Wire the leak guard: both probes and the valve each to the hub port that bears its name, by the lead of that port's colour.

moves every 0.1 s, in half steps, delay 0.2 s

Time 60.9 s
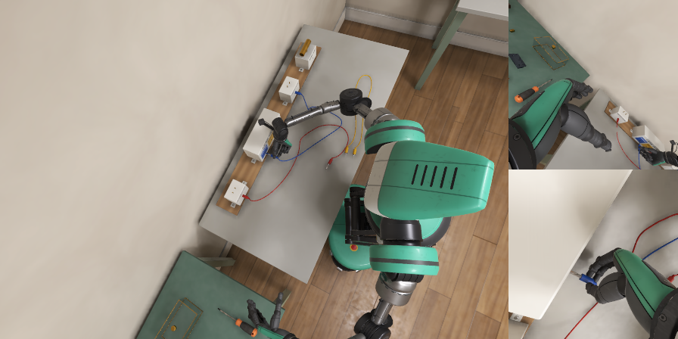C570 R462832374460567437539574554007t515538623i524561625m506559624r490543556l478542551e552791414 L459758218485536592594475525096t515512623i521394624m504394625r487393622l472396602e548797190

R498498501
R495498504
R493498505
R493500505
R494500502
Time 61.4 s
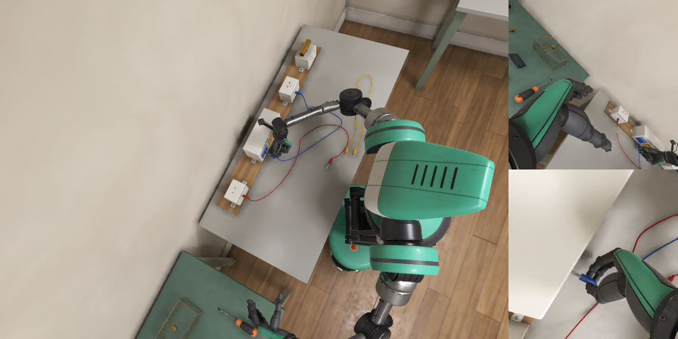C570 R462832374460567437539574555007t515538623i524561625m506559624r490543556l478542551e551791414 L459758218485536592594475525096t515512623i521394624m504394625r487393622l472396602e548797190

R494500502
R493500503
R491500505
R491498505
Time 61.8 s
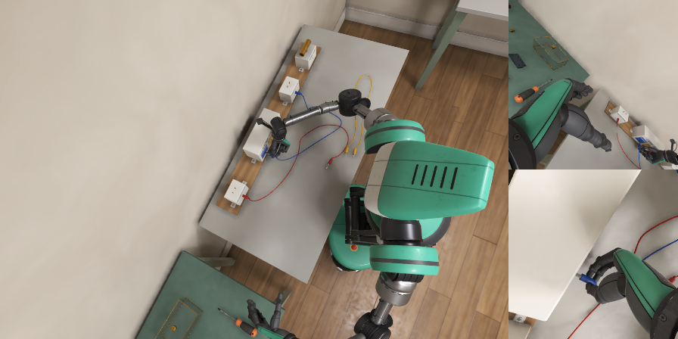C570 R460832375460567437539574555007t515538623i524561625m506559624r490543556l478542551e550791413 L459758218485536592594475525096t515512623i521394624m504394625r487393622l472396602e548797190

R490498506
R489500504
R490500506
R491498505
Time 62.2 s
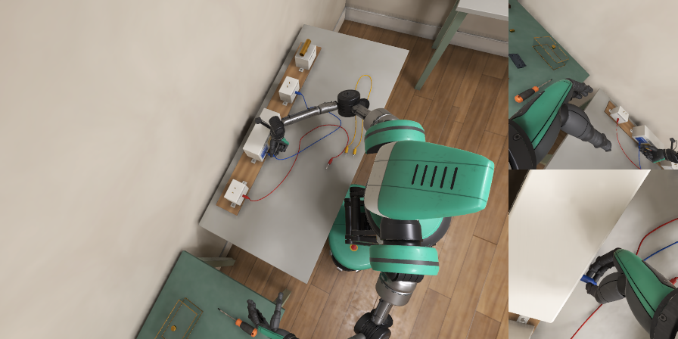C570 R458832376461567437539574555007t515538623i524561625m506559624r490543556l478542551e548792412 L459758218485536592594475525096t515512623i521394624m504394625r487393622l472396602e548797190

hold
R496500501
hold
hold
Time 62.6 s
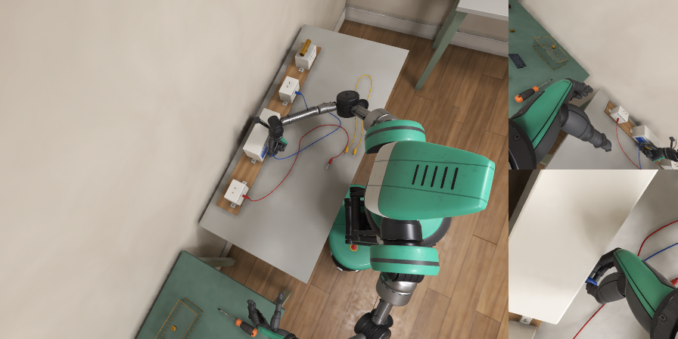C570 R457832377461567437539574555007t514538623i524561625m506559624r490543556l478542551e548792412 L459758218485536592594475525096t515512623i521394624m504394625r487393622l472396602e548797190

R494498502t503521491i498489496m500490495
R489498504t504527487i498485495m500487494
R485498506
R484498504t505527487m499486494
R483498505t505527487i497485494
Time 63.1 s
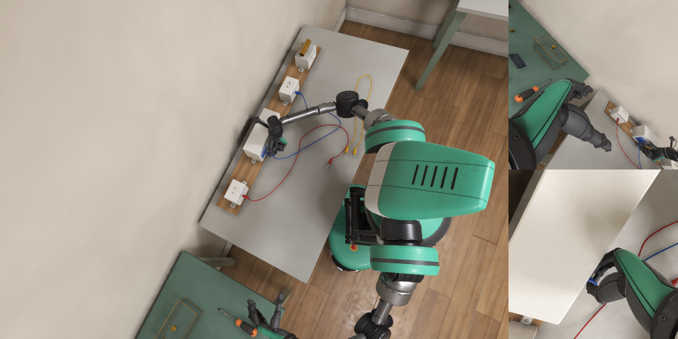C570 R456832377461567437539574555006t514539623i524561625m506559624r490543556l478542551e547792412 L459758218485536592594475525096t515512623i521394624m504394625r487393622l472396602e548797190

R481498507t505527487i497484494
R480500508
R480500508
R480498508
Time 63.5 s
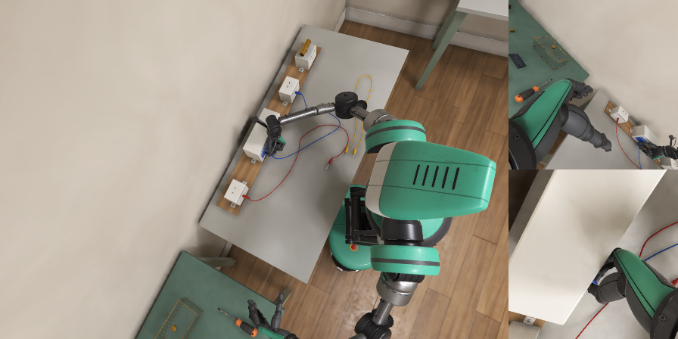C570 R455832378461567437539574554005t513539622i524561625m504559624r490543556l478542551e546792411 L460758218485536592594475525096t515512623i521394624m504394625r487393622l472396602e548797190

R481500507
R483500505
hold
hold
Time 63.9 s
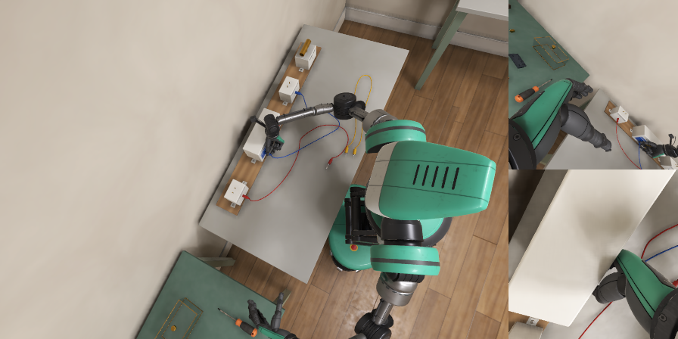C570 R453832378461567437539574554005t512540622i524561625m504559625r490543556l478542551e544791410 L460758218485535592594475525096t515512623i521394624m504394625r487393622l472396602e548797190

Rt507528487m501485493
R486500503t506525489i497485495m501486494r500501500
R494500500t506521492i497487496m502488495
R503500497t505518493i498488496m502489496
R506500493t504516494i498489496
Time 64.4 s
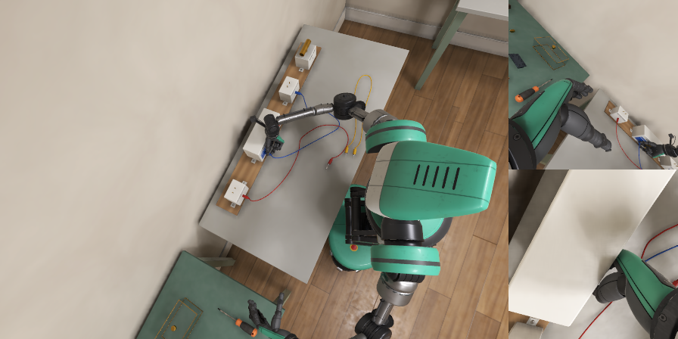C570 R453832378461567437539574554005t512540623i524561625m504560625r490543556l478542551e544791410 L460758218485535592594475525096t515512623i521394624m504394625r487393622l472396602e548797190

R508500493t503515494m500490496
R508500493t502514495i498490497
R507500491t502514495m499492496
R506500493t501513495i499491497m499492497
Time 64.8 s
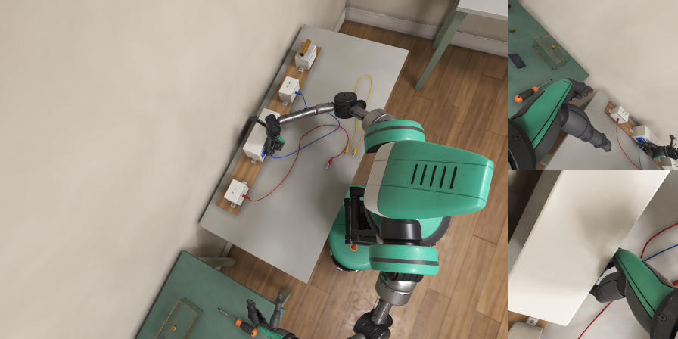C570 R454832378460567437539574555006t515539623i524561625m506559625r490543556l478542551e546792411 L459758218485536592593475525096t515512623i521394624m504394625r487393622l472396602e548797190

R504500494
hold
Rt501513496
Rm500493497
Rt500512496
Ri498492498
R502500495t500507497i498494498m500496498r500499502l500499501
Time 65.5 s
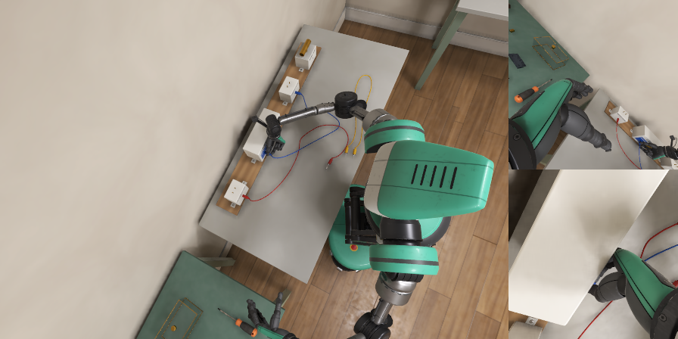C570 R454831378460567437539574555007t516538624i524561626m506559625r490543556l478542551e546792411 L459758218485536592593475525096t515512623i521394624m504394625r487393622l472396602e548797190

Rt499500499i499497499m500499499r500499504l501499503
Rt499491501i500504500m500506500r500496507l501498507
R505498496t499490501i500505500m500507500r500498507l501498506
Rt499490501i500505500m500507501r500499505
Rt500496500m500503500r500501503l500499502
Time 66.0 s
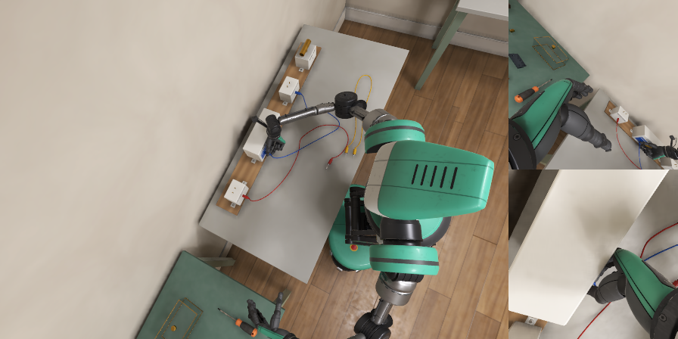C570 R455831378460567437539574555017t515532624i524564626m507563625r490540563l479540557e546792411 L459758218485536592593475525096t515512623i521394624m504394625r487393622l472396602e548797190

Ri500501500r500500502l500500502
Ri500499500m500499500
hold
hold
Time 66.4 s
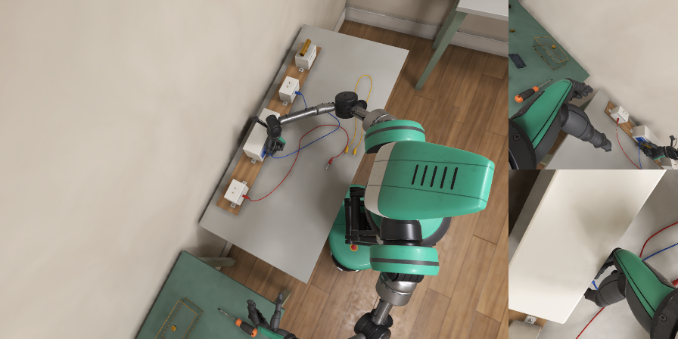C570 R455831378460567437539574555024t515528624i524567626m507566625r490540566l479539559e546792411 L459758218485536592594475525096t515512623i521394624m504394625r487393622l472396602e548797190

R507492506
R514484509503500501500t500499500i500501500m500501500
R524474506508496503500
R532468494514492509500
R531472469529484519500
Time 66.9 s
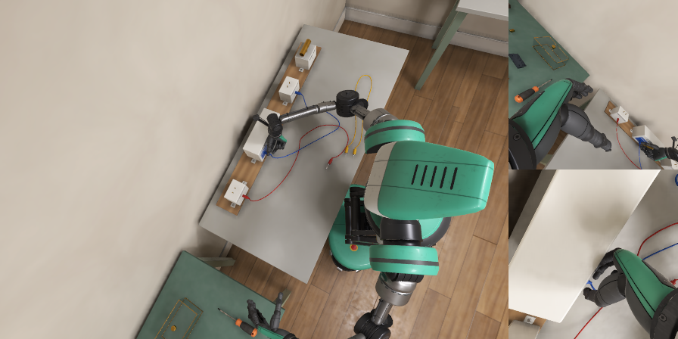C570 R457829379460567438538574556024t515527624i524566626m507566626r490540566l479539560e548791412 L459758218485536592594475525096t515512623i521394624m504394625r487393622l472396602e548797190

R527482442540478525500
R522488425548474529500
R520488419551472532500
R521488417552470534500
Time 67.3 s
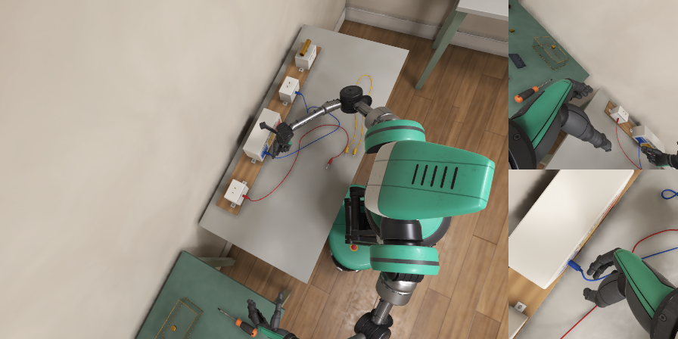C570 R463825371457575449520563575025t515527624i524567626m507567626r490540566l479539560e552789416 L459758218485536592594475525096t515512623i521394624m504394625r487393622l472396602e548797190

R525490415552468534500
R529492414551464532500
R532494412550460528500e465518466
R537498408547456520500e463514465
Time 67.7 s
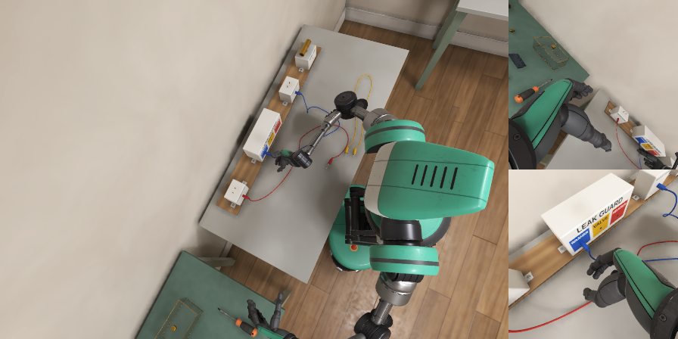C570 R468823355448579468490531595025t515527624i524567626m507567626r490540566l479539560e547792411 L459758218485536592594475525096t515512623i521394624m504394625r487393622l472396602e548797190

R543502406544452513500e462512463
R548506404540446504500e464510463
R551510405539444496500e464506463
R552512409536442488500e465502460
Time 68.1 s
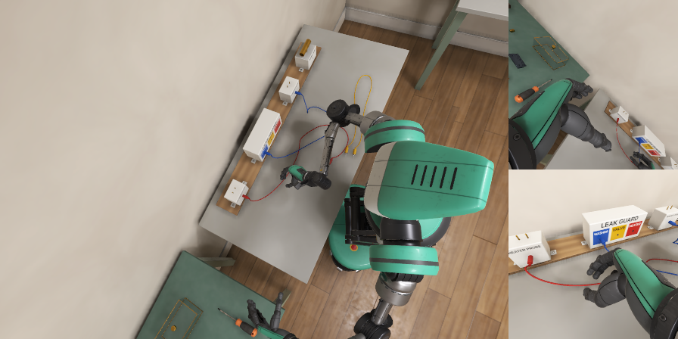C570 R477824333448582478452493587025t515527624i524567626m507567626r490540566l479539560e538796402 L459758218485536592593475525096t515512623i521394624m504394625r487393622l472396602e548797190

R553512411532442483500e465500460
R555516414529444476500e464500458
R553516417527446470500e463500454
R551516422524448469500e466498451
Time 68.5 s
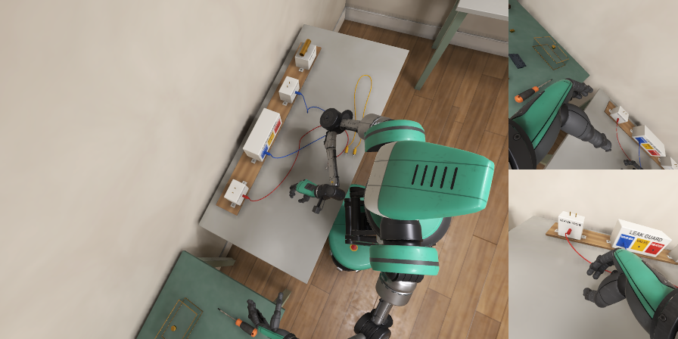C570 R488826317463591481423482561025t515527624i524567626m507567626r490540566l479539560e532797396 L459758218485536592594475525096t515512623i521394624m504394625r487393622l472396602e548797190

R548516430523452470500e470500450
R541514441518460476500e476500454
R533510453514468480500
R522508468509480486500
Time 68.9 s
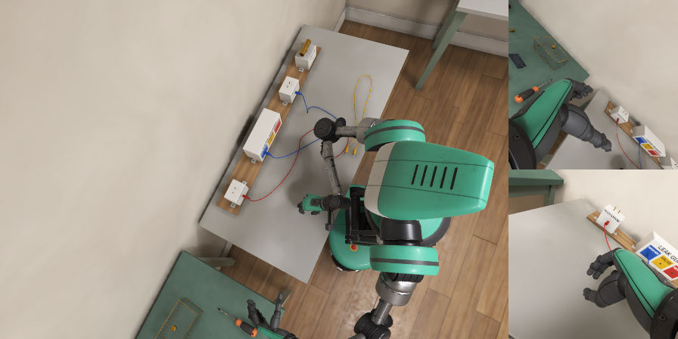C570 R500831300491599491403494524025t515527624i524567626m507567626r490540566l479539560e524797383 L459758218485536592593475525096t515512623i521394624m504394625r487393622l472396602e548797190

R514504480505488492500
hold
R501500497
hold
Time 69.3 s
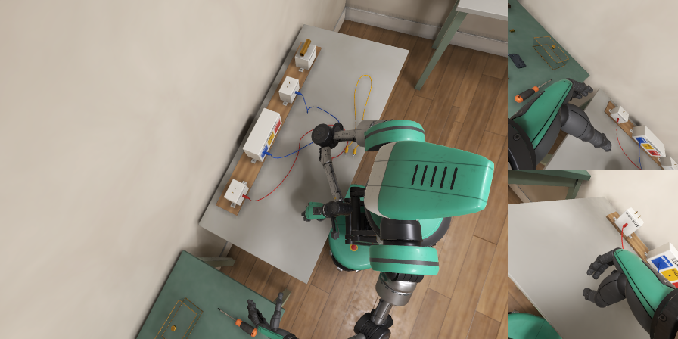C570 R504832295499600495401500513025t515527624i524567626m507567626r490540566l479539560e522797378 L459758218485536592594475525096t515512623i521394624m504394625r487393622l472396602e548797190

R500500500500500500500
hold
B498497499
B495490496
B490483493
B486476491
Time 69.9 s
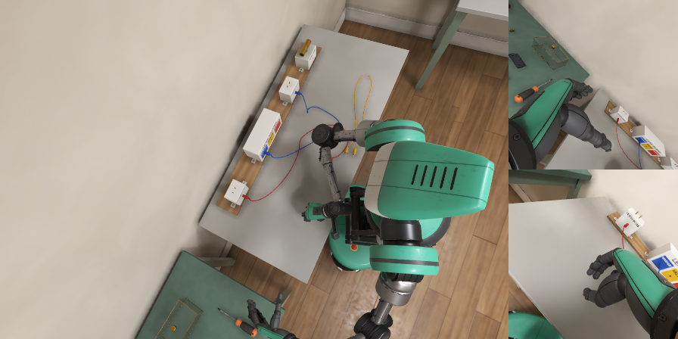C570 R504832295500600495401500513025t515527624i524567626m507567626r490540566l479539560e522797378 L459758218485535592594475525096t515512623i521394624m504394625r487393622l472396602e548797190

B483470489
B480464486
B477459484
B474455482
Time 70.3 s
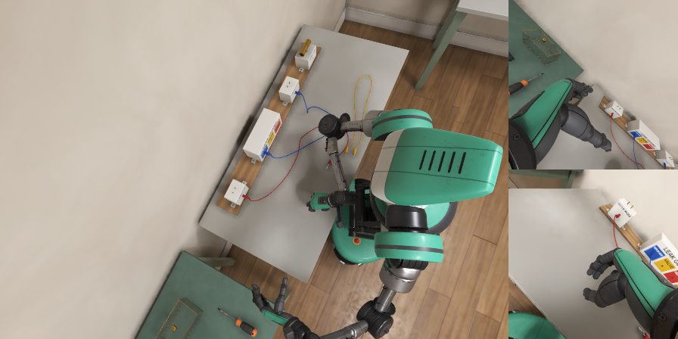C570 R512832311499600495401500517025t515527624i524567626m507567626r490540566l479539560e534797393 L465758235488535593594475521096t515512623i521394624m504394625r487393622l472396602e553797204

B472453482
B471451481
B471449480
B470449480
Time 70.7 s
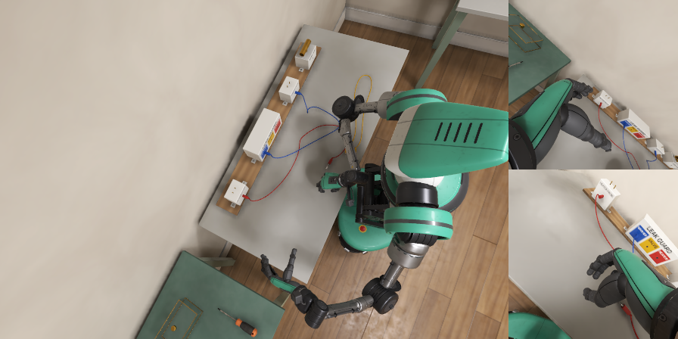C570 R526832333499600495402500522025t515527624i524567626m507567626r490540566l479539560e552797414 L475758261493536593595475516096t515512623i521394624m504394625r487393622l472396602e560797225

B471450480
B472452481
B474455482
B476459484
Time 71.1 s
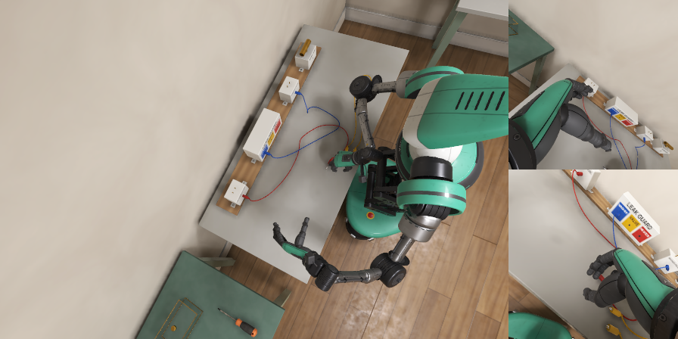C570 R540832354499600495404500527025t515527624i524567626m507567626r490540566l479539560e567797431 L485758284498536593596475512096t515512623i521394624m504394625r487393622l472396602e568797241

B479464486
B482469488
B486475490
B490482493
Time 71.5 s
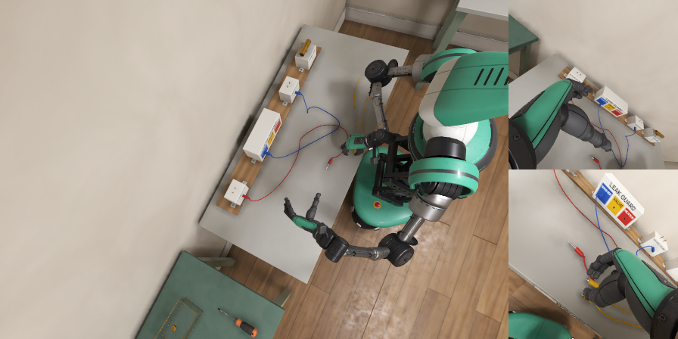C570 R555832374498600495405500532025t515527624i524567626m507567626r490540566l479539560e588797451 L497758307503536593597475507096t515512623i521394624m504394625r487393622l472396602e578797262

B494489496
hold
hold
B500500500
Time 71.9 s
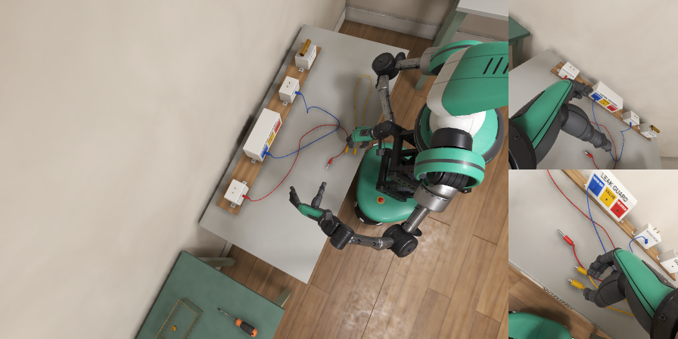C570 R559832379498600495406500533025t515527624i524567626m507567626r490540566l479539560e594797456 L500758313504536593597475506096t515512623i521394624m504394625r487393622l472396602e581797267

R499506498
R501514502500498500500
R503526501
R500536500500496500500
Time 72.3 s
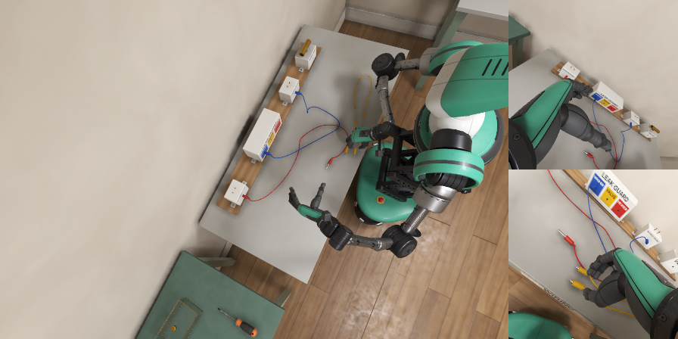C570 R559833379499600495405500533025t515527624i524567626m507567626r490540566l479539560e594797457 L500758313504536593597475505096t515512623i521394624m504394625r487393622l472396602e581797267

R499542498498496501500
R497542499498496501500
R500532500500496500500
R500520500t500503500i500498500m500498500
